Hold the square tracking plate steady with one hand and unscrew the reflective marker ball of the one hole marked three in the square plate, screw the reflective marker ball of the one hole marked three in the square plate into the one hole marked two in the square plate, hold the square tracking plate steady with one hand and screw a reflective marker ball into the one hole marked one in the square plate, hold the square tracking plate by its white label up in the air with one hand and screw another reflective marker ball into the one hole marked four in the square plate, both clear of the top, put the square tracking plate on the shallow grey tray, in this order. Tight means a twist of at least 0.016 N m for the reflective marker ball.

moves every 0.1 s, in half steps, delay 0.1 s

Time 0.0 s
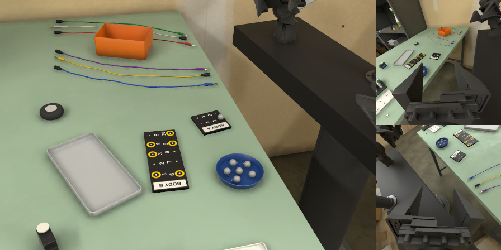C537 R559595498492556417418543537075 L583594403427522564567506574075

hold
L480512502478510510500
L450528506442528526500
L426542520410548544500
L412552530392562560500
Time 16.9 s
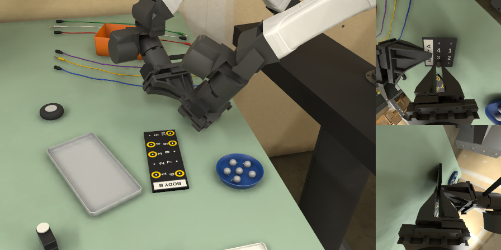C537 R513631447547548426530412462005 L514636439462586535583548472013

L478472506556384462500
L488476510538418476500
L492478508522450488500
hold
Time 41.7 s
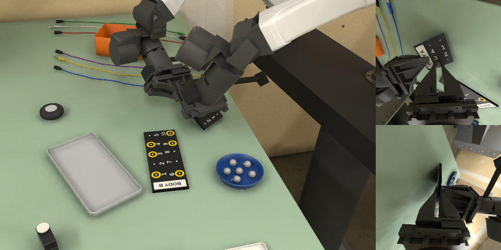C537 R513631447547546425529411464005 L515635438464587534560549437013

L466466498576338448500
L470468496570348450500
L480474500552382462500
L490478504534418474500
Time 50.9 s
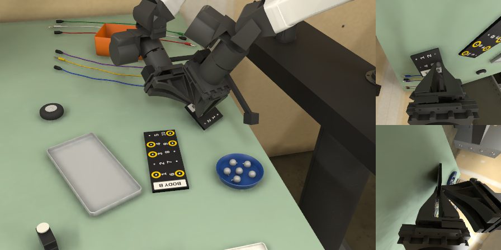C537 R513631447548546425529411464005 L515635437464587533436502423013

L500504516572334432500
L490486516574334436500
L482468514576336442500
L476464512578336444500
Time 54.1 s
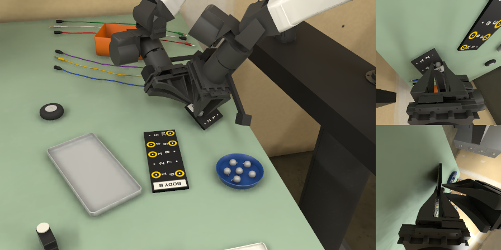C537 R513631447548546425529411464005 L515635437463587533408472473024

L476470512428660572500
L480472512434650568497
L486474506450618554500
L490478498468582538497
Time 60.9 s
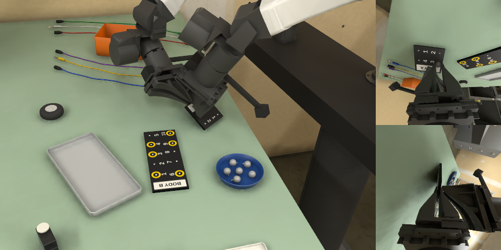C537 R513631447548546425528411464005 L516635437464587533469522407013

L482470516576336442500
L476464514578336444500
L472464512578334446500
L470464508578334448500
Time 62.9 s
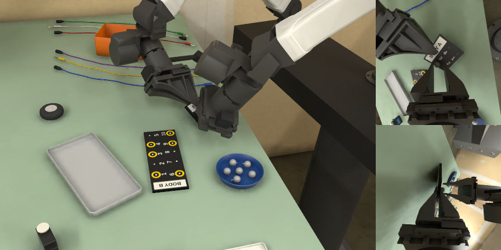C537 R513631447548546425528411464005 L515635438465587533591541490024

L524526486434668552500
L520524486430672554500
L514522484430672556500
L510520486430670558500
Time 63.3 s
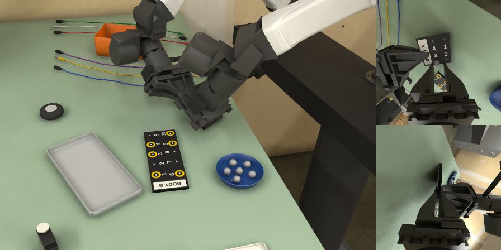C537 R513631447548546425528411464005 L516635437465587533537545419024

L502514486430670558500
L490492486428666564500
L478470486426666570500
L474470490426664572500
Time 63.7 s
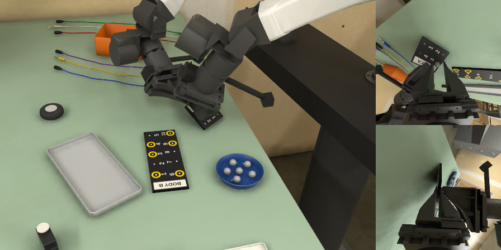C537 R513631447548546425528411464005 L516635437464587533469522408024

L472470494426664574500
L472466496428666574500
L472468500428666574500
L470470504428666574500
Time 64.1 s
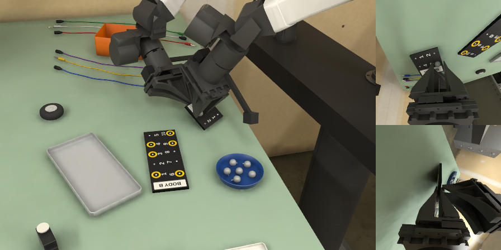C537 R513631447548546425528411464005 L515634437464587533414482453024

L470470508428664574500
L476470512428660574500
L480470512434652570497
L486472506450620554500
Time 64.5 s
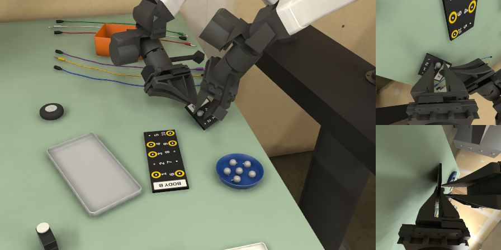C537 R513631447548546425528411464005 L515635437464587533415455527022

L488478498468582538497
L488486496482550524500
L494500496492522510497
L504508496508478490500
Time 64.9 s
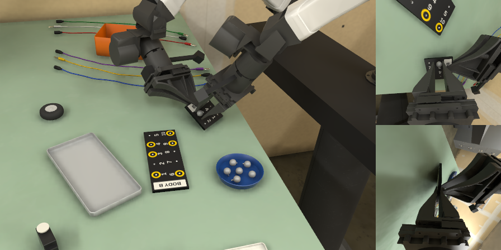C537 R513631447548546425528411464005 L515636437464587533435452559016

L518520496522432470497
L526522498538392454500
L530522496548360440497
L530522494556342432500
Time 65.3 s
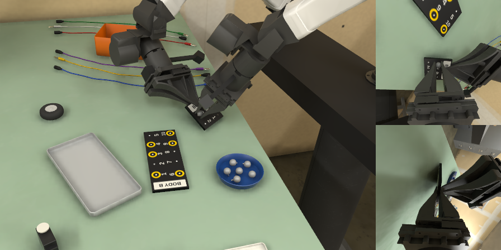C537 R514631447548546425528411464005 L515635437464587533416454528013

L530520496562334428500
L528518500566330426500
L526514506568330428500
L520512510568330428500
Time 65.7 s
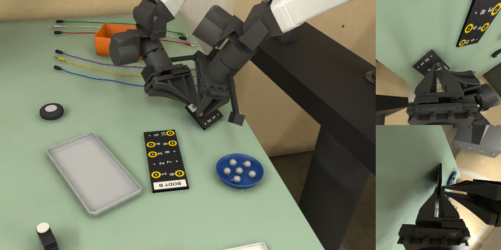C537 R514631447548546425528411464005 L515635436464587532414482453013

L514510514568332428500
L508508516570332430500
L500502516570334432500
L490486516574334438500
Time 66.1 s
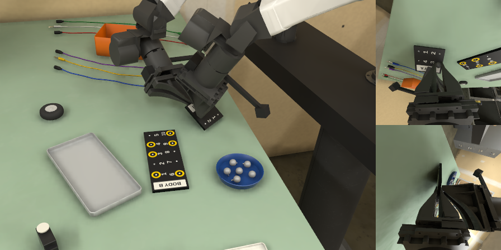C537 R514631447548546425528411464005 L516635437464588533469522407013

L480468516576336444500
L474464512578336446500
L470464510578334446500
L466464506578334448500
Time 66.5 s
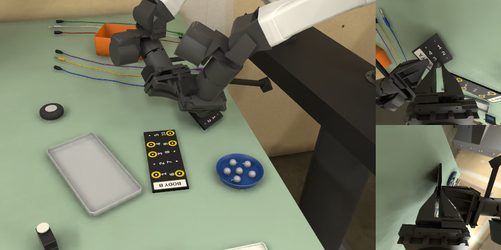C537 R514631447548546425528411464005 L516635438465587534545547424013

L464464502576334446500
L466466496572338448500
L470470494568348452500
L480476496550380462500
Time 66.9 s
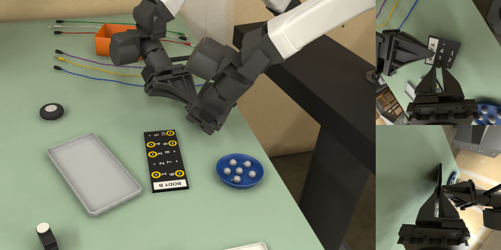C537 R514631447548546425528411464005 L516635438465587534591541489013

L490480500534416476500
L494482500518448486500
L496482500
hold
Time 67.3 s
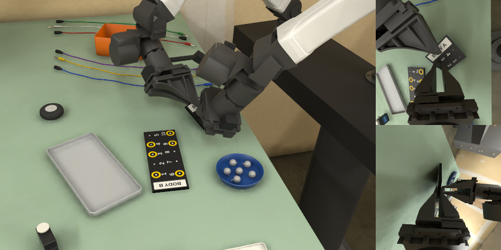C537 R514631447548546425528411464005 L515635439465587534593528524013

hold
L506502488482532512511
L514520480464576522500
L520524478450616536500
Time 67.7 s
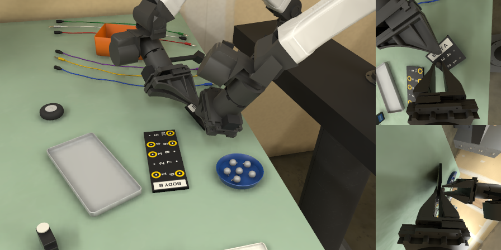C537 R514631447548546425528411464005 L516635438465587534594531517024

L518522478442642546500
L518524480438658550500
L524526486432666552500
L520524486430670554500
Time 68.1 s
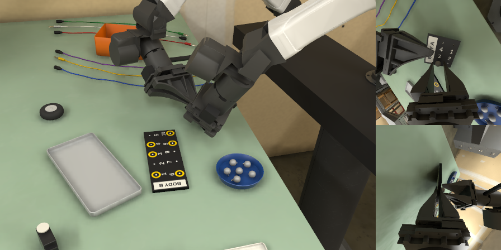C537 R514631447548546425528411464005 L516635437465587534574548453024

L514522484430670556500
L510520488430670556500
L502514488430670558500
L490494486428668564500
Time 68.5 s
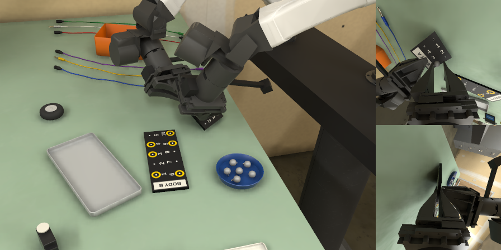C537 R514631447548546425528411464005 L516635437465587533506538408024

L480472488428666570500
L474470490428664572500
L470468492428664574500
L470464496428664576500
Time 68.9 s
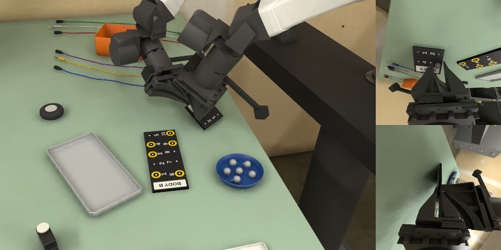C537 R514631447548546425528411464005 L515635437464587533435502424024

L470466500428664576500
L470468504428664574500
L470470510428662574500
L474470512430660572500
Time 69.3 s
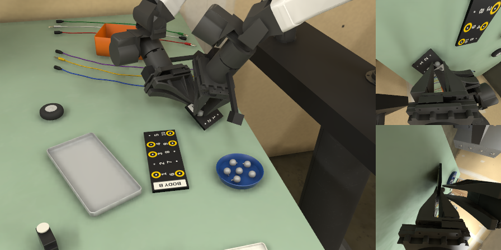C537 R514631447548546425528411464005 L515635437464587533407465491024

L480470512434648568495
L486474504450618554500
L492478496468582538495
L492488494482550524495
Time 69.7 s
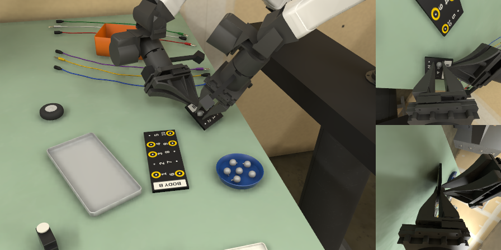C537 R514631447548546425528411464005 L515635437464587533429452551017

L496498496492522510495
L508510494508476488495
L520518492522432468500
L528518492536390452496
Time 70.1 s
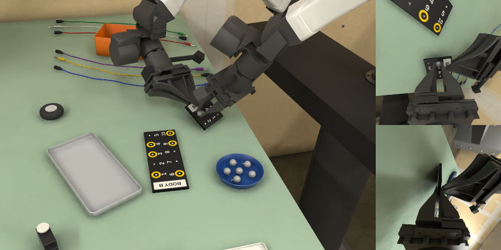C537 R514631447548546425528411464005 L515635437464587533427451549012

L532518492548360440500
L532516492556342432500
L530514492562332428500
L528512498566328426500
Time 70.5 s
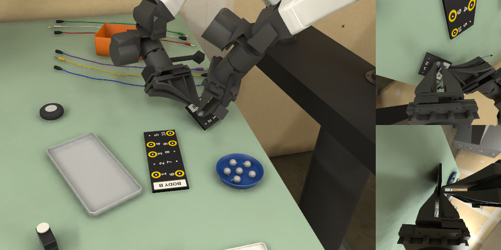C537 R514631447548546425528411464005 L515635437464587533407465492012

L526510502568328426500
L522508506568330426500
L516506510568332428500
L510504510568332428500
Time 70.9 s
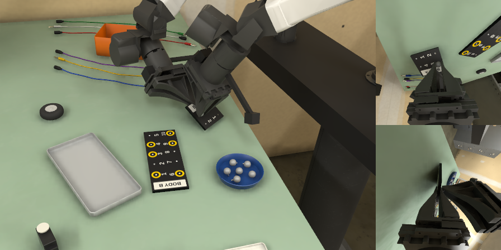C537 R514631447548546425528411464005 L516635437464587533443507418012

L504498512570332430500
L494482512574334436500
L486464512576334442500
L478460510578334444500
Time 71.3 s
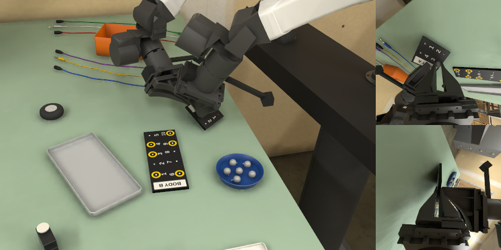C537 R514631447548545425528411464005 L516635437464588533508538408012

L474460508578334446500
L470458504578334446500
L468460500576334446500
L468462496574338448500
